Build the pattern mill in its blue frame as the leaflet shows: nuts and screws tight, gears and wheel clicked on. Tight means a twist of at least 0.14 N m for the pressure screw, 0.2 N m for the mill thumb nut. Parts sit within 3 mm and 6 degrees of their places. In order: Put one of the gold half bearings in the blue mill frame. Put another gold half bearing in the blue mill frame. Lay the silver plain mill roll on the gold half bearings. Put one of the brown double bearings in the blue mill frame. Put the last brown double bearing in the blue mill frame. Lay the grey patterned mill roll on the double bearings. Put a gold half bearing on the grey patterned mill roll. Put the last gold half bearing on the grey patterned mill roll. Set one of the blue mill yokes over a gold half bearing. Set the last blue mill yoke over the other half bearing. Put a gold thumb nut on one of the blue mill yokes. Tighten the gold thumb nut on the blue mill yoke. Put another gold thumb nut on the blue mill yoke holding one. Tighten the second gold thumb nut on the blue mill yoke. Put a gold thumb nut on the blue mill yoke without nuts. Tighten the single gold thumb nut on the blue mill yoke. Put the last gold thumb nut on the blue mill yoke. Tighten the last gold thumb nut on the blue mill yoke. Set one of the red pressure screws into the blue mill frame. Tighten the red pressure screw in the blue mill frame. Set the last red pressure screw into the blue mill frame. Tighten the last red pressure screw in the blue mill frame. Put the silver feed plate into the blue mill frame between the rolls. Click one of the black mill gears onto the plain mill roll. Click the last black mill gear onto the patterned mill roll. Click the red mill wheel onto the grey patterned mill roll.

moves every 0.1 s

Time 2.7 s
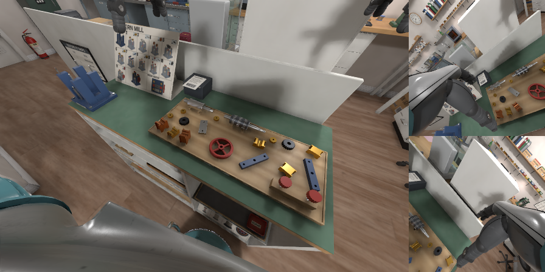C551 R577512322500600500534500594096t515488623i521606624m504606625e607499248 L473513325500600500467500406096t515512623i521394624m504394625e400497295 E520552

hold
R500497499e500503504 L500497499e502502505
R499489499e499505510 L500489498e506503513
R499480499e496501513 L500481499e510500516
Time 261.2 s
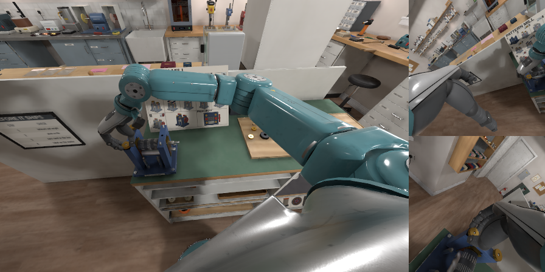C547 R435586317500600500401500487016t515529624i526558625m505561625e530548329 L406515275500600500550500413096t515512623i521394624m504394625e379512214 E470548

hold
R500500501i495486494
hold
R500500501500504500500
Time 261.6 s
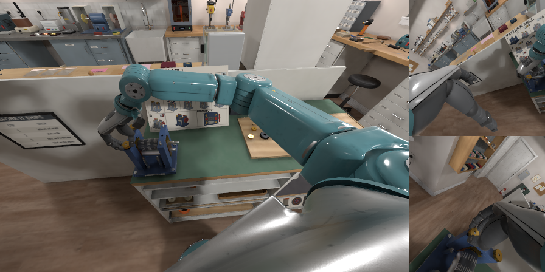C547 R435586317500600500401500487015t514529624i526556625m505561625e530548329 L406515275500600500550500413096t515512623i521394624m504394625e379512214 E470548

R500500501500509500500
R500500501500511500500e501494501
R500500501500511500500
R499500501500511500500
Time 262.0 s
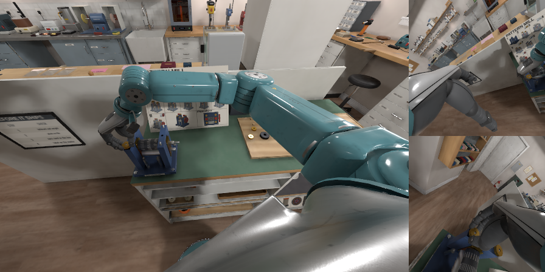C547 R435587317500600500400500502015t511529624i525556625m505562625e530547329 L406515275500600500550500413096t515512623i521394624m504394625e379512214 E470548

R499500501500512500500
R500500501500512500500t509531488m501483492
R500500501500512500500
R500500502500512500500
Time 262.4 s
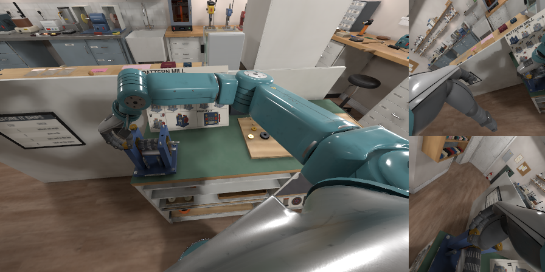C547 R435587316500600500402500518014t515530624i525555624m507563625e530546329 L406515275500600500550500413096t515512623i521394624m504394625e379512214 E470548

R500500502500511500500
R500500501500511499500
R500500502500511499500
R500500502500512500500
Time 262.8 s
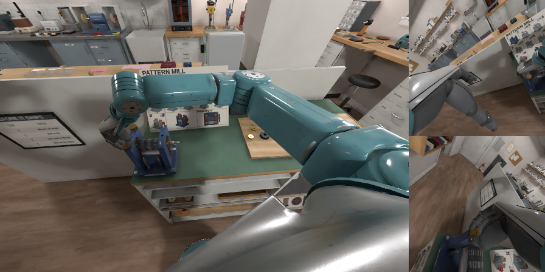C547 R435587316500600499405500533014t513530624i525554624m508563625e528546329 L406515275500600500550500413096t515512623i521394624m504394625e379512214 E470548

R500500502501512500500
R500500502501512500500t509530488i496490496m497481491
R501500503500512500500
R502500505500512499500t499524490i497491497m498477489
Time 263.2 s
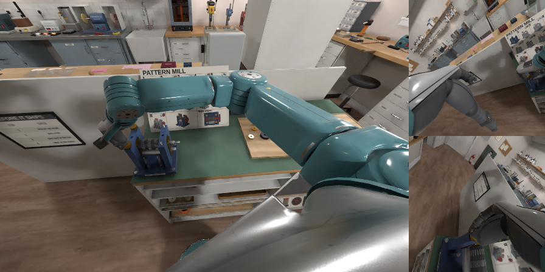C547 R434586316499600499412499547000t524547618i522552624m505561625e527546328 L406515275500600500550500413096t515512623i521394624m504394625e379512214 E470548

R504500504500511499500i498489496m499483493
R505500503500512499500t496513494i498487495e496496499
R505501502500511499500t495514493i498486494m503484493e496496499
R505501502500508499500t495515493m502482492
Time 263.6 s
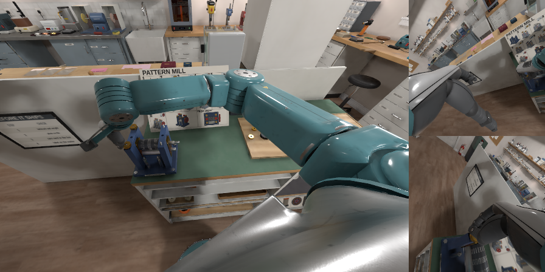C547 R434586316499600499420500559000t524547619i522554625m505561626e524545327 L406515275500600500550500413096t515512623i521394624m504394625e379512214 E470548

Ri498484493
Rt495516492
Ri497483493m497481491
Rt495517492
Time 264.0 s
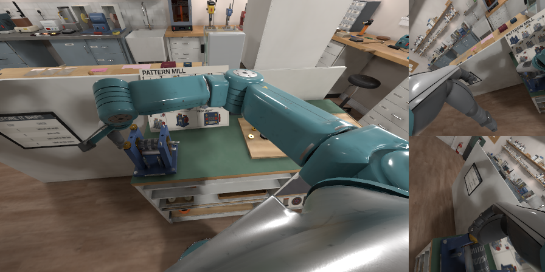C547 R434586316499600499420499561000t524548619i520554625m505560626e524545327 L406515275500600500550500413096t515512623i521394624m504394625e379512214 E470548

R501500500500500500500m498480491
hold
Rt496515492i501484493
R505500499
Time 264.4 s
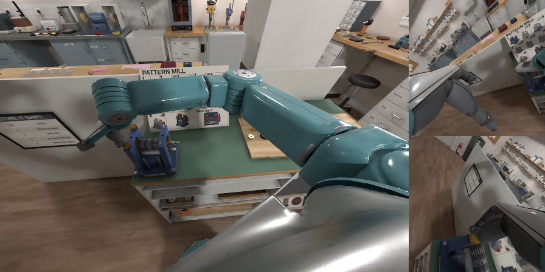C548 R433586316498600500420499560000t523550619i516553625m500556625e523545326 L406515275500600500550500413096t515512623i521394624m504394625e379512213 E470548

Ri503483493
R507501499t495509495i504486494m505488494
R509502500500501498500t494492501i505498498m505499497
Rt491476504i504513500m503511500
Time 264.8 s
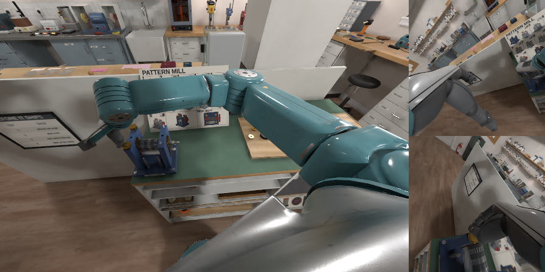C548 R434586317499600500420499561000t526549618i522556625m505559625e523545327 L406515275500600500550500413096t515512623i521394624m504394625e379512213 E470548

Rt489472505i501516501m501513500
Rt488469506i501515501m501512500
R504504502t488475503i501507500m501506500
Rt495490501
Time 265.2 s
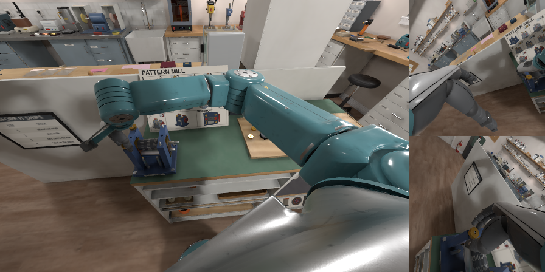C548 R435586317500600500421500561040t513517624i523571626m506572625e523545327 L406515275500600500550500413096t515512623i521394624m504394625e379512213 E470548

Rt500502500m500499500
Rt503506500
Rt502506500i500499499
hold
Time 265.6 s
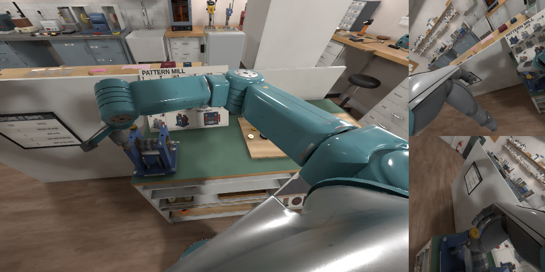C547 R435586317500600500421500561034t515522624i524571625m506571625e523545327 L406515275500600500550500413096t515512623i521394624m504394625e379512214 E470548

hold
hold
R500500500500493500500t500499500i500501500
R500500500500486500500t501504500i500499500m500498500
R501500501500483500500t500500501i500499500m500499500
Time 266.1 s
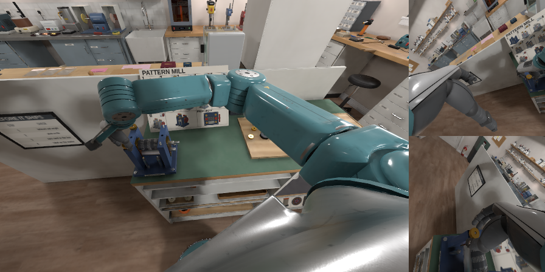C547 R435586317500600500415500553033t515523624i524571625m506570625e525545328 L406515275500600500550500413096t515512623i521394624m504394625e379512214 E470548

R500500500500482500500t501504500i500498500m500498500
R500500500500482501500t500499500i500500501m500501500
R500500501500483501500i500501500
R500500501500483500500
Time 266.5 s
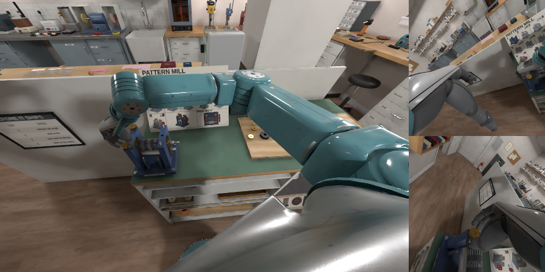C547 R435586317500600500405500530031t515524624i524570626m506570625e529546329 L406515275500600500550500413096t515512623i521394624m504394625e379512214 E470548

R500500500500483500500
R500500500500483500500
R501500500500483500500
R501500500500484500500e502498501
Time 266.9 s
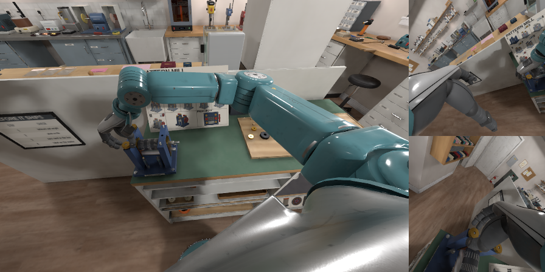C547 R435586317500600500400500505033t515523624i524571625m506570625e530547329 L406515275500600500550500413096t515512623i521394624m504394625e379512214 E470548

R500501500500485500500
R500500501500489500500
R500500500499493500500
R500500500500496500500
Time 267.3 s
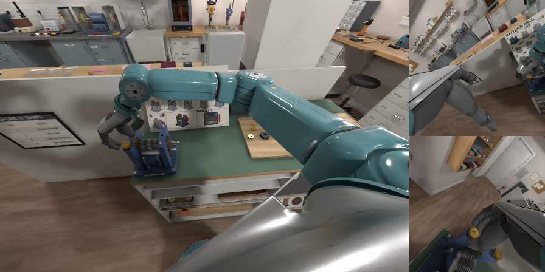C547 R435586317500600500401500489033t515523624i524571625m506570625e530547329 L406514275500600500550500413096t515512623i521394624m504394625e379512214 E470548

hold
hold
Rt500502500i500499500m500498500
Rt500504500i500496500m500496500
Rt500504500m500496500
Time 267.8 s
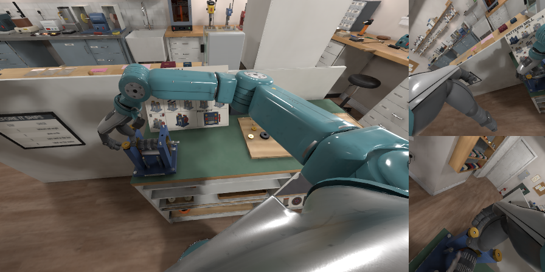C547 R435586317500600500401500487029t515525624i524569625m506569625e530547329 L406514275500600500550500413096t515512623i521394624m504394625e379512214 E470548

Rt500504500i500496500m500496500
Rt500499500i500496500m500496500
Ri500496500m500496500
Ri500496500m500496500
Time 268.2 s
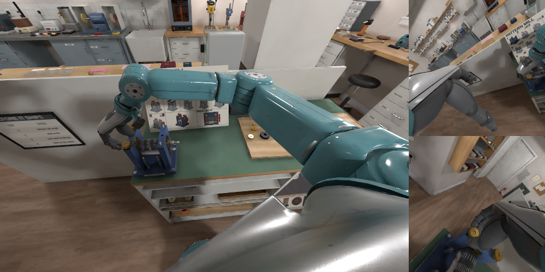C547 R435586317500600500401500487024t515525624i524564625m506564625e530547329 L406514275500600500550500413096t515512623i521394624m504394625e379512214 E470548

Ri500496500m500495500
Ri500496500m500501500
Ri500496500
Rt500502500i500501500m500498499
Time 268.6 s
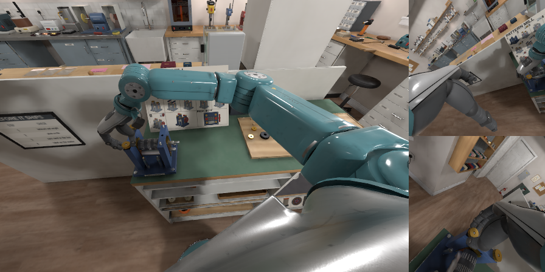C547 R435586317500600500401500487022t515525624i524560626m506563625e530547329 L406514275500600500550500413096t515512623i521394624m504394625e379512214 E470548

Rt501512497i499495498m500492497
Rt502519495i499492497m500489496
Rt502521494i498490497m499489496
Rt502521493i498490496m499489495
Rt502521493m499489495
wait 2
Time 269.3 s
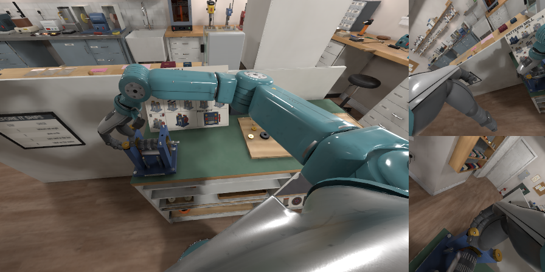C547 R435586317500600500401500487017t515528624i524559625m506561625e530547329 L406514275500600500550500413096t515512623i521394624m504394625e379512214 E470548

R500500500500505500500
R500500500500509500500
R500500500500511500500
R500500500500511500500t503523493m500488495
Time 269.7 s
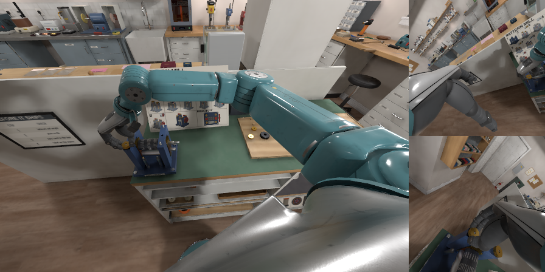C547 R435586317500600500400500499017t513528624i524559624m506561625e530546329 L406514275500600500550500413096t515512623i521394624m504394625e379512214 E470548

R500500500500511500500t505526491i498489496m499486494
R500500500500511500500t506529489i498487495m499484492
R500500499500511500500t507529489m499483492
R500500499500511500500t508529489
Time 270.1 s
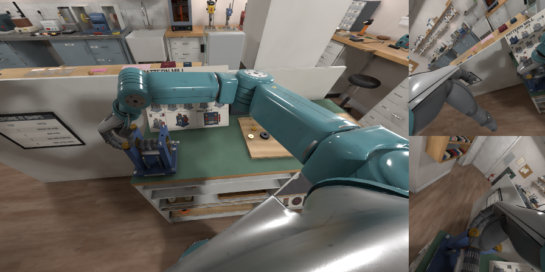C547 R435586316500600500401500515017t512528624i524557624m506562625e530546329 L406514275500600500550500413096t515512623i521394624m504394625e379512214 E470548

R500500500499511500500i497489496
R500500500500511500500
R500500500500511500500
R500500501500511500500
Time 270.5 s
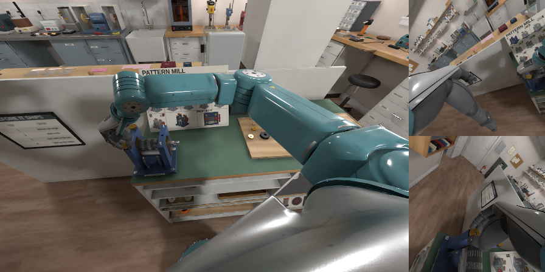C547 R435586316499600500405499530016t513529624i523556624m507562625e529546329 L406514275500600500550500413096t515512623i521394624m504394625e379512214 E470548

R501500501500511500500
R501500501500511499500e496495499
R501500501500509499500t508529489i498492497m498481491
R501500502500506500500
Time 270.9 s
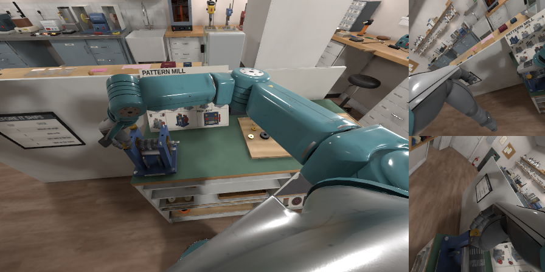C547 R435586316499600500409500542014t514530623i523555624m506563626e527545329 L406515275500600500550500413096t515512623i521394624m504394625e379512214 E470548

R501500502500504500500
R502500503500504499500t502527489i499491497m500476489
R503500504500505499500t496518492i499491496m501480491
R505500503500505499500t495511495i498489496
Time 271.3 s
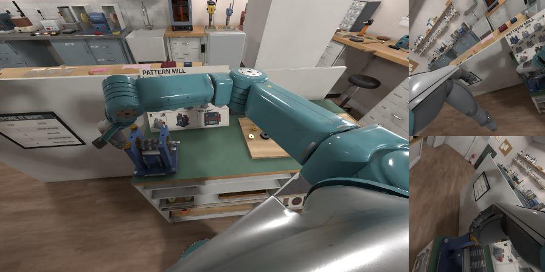C547 R434586316499600500412499547000t524548618i524553624m508560625e526544328 L406515275500600500550500413096t515512623i521394624m504394625e379512214 E470548

R505501503500507499500t495512494i497488495m499481491
R505501502500509499500t495513494i497487495m495481492
R505501502500511499500i497486494
R506501503500511499500m500480491
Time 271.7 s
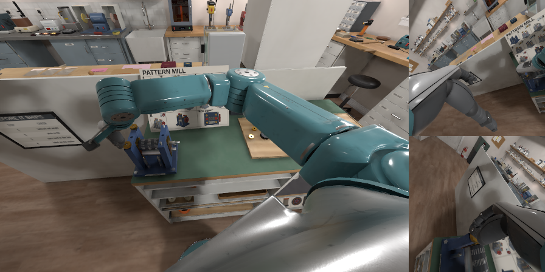C547 R434586316499600499418499557000t523548619i522555625m507560627e525544327 L406515275500600500550500413096t515512623i521394624m504394625e379512214 E470548

R506501503500508499500t496514493i498484493m499479490
hold
Rt495515493
R507502502i494485494m500478489
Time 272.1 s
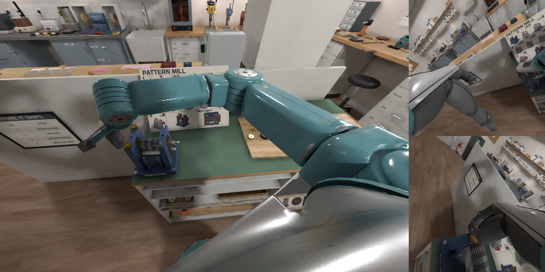C547 R434586316499600500421499561000t525548619i527554625m503559627e523544327 L406515275500600500550500413096t515512623i521394624m504394625e379512214 E470548

hold
R501500500500500500500i494484493
hold
R503500500t495516492i495483493
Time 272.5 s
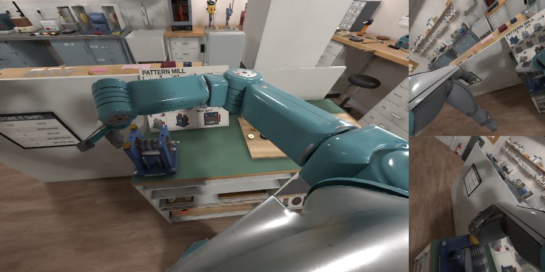C548 R433586316498600500421498561000t524548619i526554626m503556626e523544326 L406515275500600500550500413096t515512623i521394624m504394625e379512213 E470548

Rm502481490
hold
R506501499t495509496i500486494m501484492
R508502499500500498500t493494502i504500498m500498496
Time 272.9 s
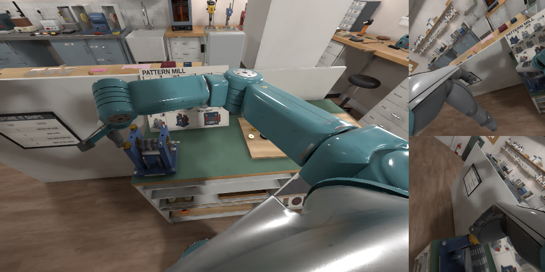C548 R433586316498600500421498561000t524549619i520556626m505557627e523544327 L406515275500600500550500413096t515512623i521394624m504394625e379512213 E470548

R508503499t492477504i504513500m501511498
Rt491472505i502514500m501513498
Rt489467506i501512500m501512499
Rt488470504m500506500
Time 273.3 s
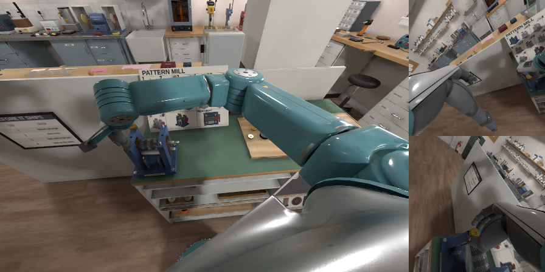C547 R435586317499600500421500561034t516522624i524570626m506571625e523544327 L406514275500600500550500413096t515512623i521394624m504394625e379512214 E470548

Rt494487501i500502500m500501501
Rt500502501
Rt503508501i500499500
hold
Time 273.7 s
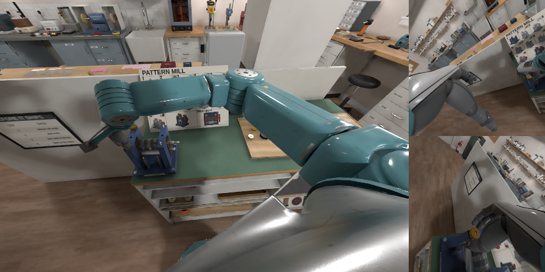C547 R435586316500600500421500561036t514520625i524571626m506571626e523545327 L406515275500600500550500413096t515512623i521394624m504394625e379512214 E470548

hold
R500500500
hold
hold
R500500501500493500500t500501500m500499500
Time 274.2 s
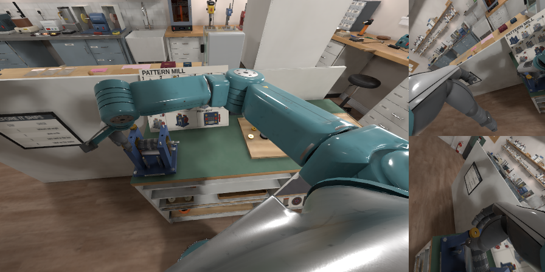C547 R435586316500600500420500560034t515523625i524571626m506571626e524545327 L406515275500600500550500413096t515512623i521394624m504394625e379512214 E470548

R500500501500486500500
R501500501500483500500
R501500500500483500500
R500500500500483500500
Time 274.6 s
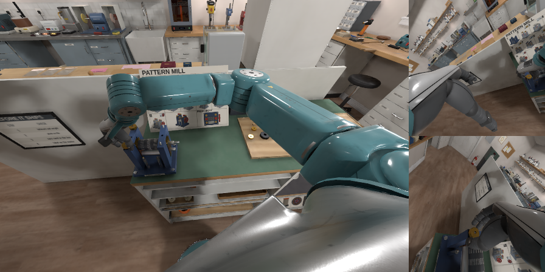C547 R435586317500600500408500539033t515523625i524571626m506570626e527545328 L406515275500600500550500413096t515512623i521394624m504394625e379512214 E470548

R500500501500482500500
R500500501500482500500
R501500501500483500500
R501500501500483500500
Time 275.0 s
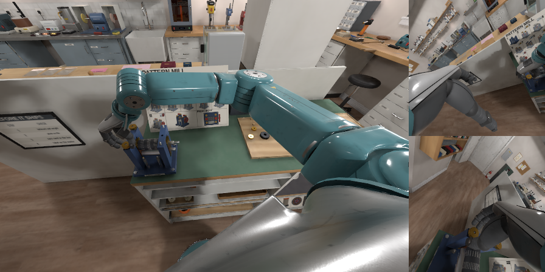C547 R435586317500600500401500515033t515523625i524571626m506570626e530546329 L406515275500600500550500413096t515512623i521394624m504394625e379512214 E470548

R500500500500483500500
R500500500499484500500e500500500
R500500500500486500500
R500500501500489500500
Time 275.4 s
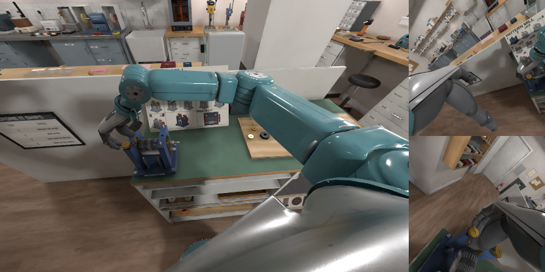C547 R435586317500600500400500493033t515523625i524571626m506570626e530546329 L406515275500600500550500413096t515512623i521394624m504394625e379512214 E470548

R500500500500492500500
hold
hold
hold
Rt500506500i500494500m500494500
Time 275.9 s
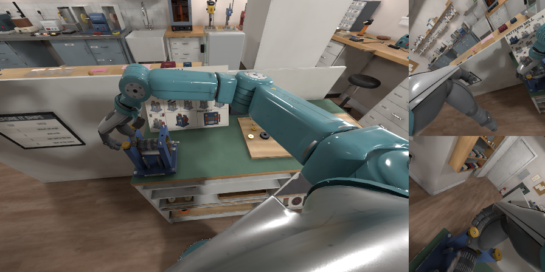C547 R435586317500600500401500487032t515523625i524570626m506570626e530547329 L406515275500600500550500413096t515512623i521394624m504394625e379512214 E470548

hold
Rt500506500i500494500m500494500
Rt500501500i500494500m500494500
Ri500494500m500494500
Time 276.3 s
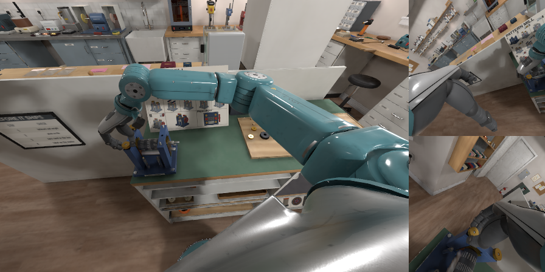C547 R435586317500600500401500488021t515527625i524563626m506563626e530547329 L406515275500600500550500413096t515512623i521394624m504394625e379512214 E470548

Rt500500499i500494500m500499499
Rt501511498i499497499m500496498
Rt502524493i498493497m500491496
Rt503527491i498490496m500488495
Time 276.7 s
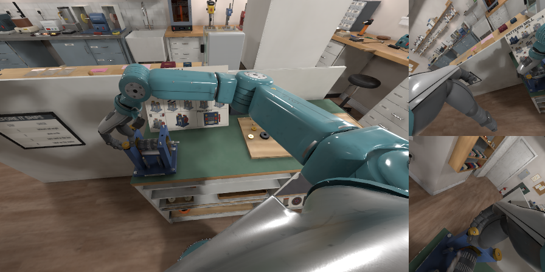C547 R435586317500600500401500488018t515529625i524561626m506562626e530547329 L406515275500600500550500413096t515512623i521394624m504394625e379512214 E470548

Ri498489496
Ri498488496m499487495
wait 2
R500500500500504500500
R500500500500509500500
R500500500500511500500
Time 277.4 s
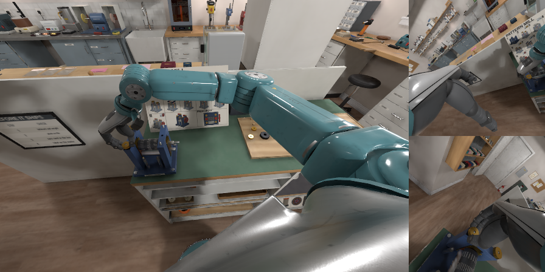C547 R435586317500600500400500493017t514529625i524561626m506562626e530547329 L406515275500600500550500413096t515512623i521394624m504394625e379512214 E470548

R500500500500511500500t504528490i498487495m499486493
R499500500500511500500t505531488i498486494m499484492
R499500500500511500500t507534486i497485494m499482491
R500500500500511500500
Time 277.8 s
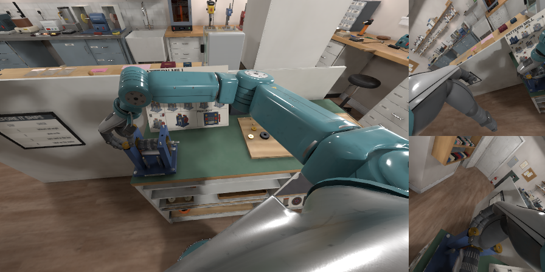C547 R435587317500600500400500509016t511530624i525559625m506562626e530546329 L406515275500600500550500413096t515512623i521394624m504394625e379512214 E470548

R500499500500511500500t509534486e499495500
R500499500500508500500t511534486
R500500500500505500500
R500500500500504500500
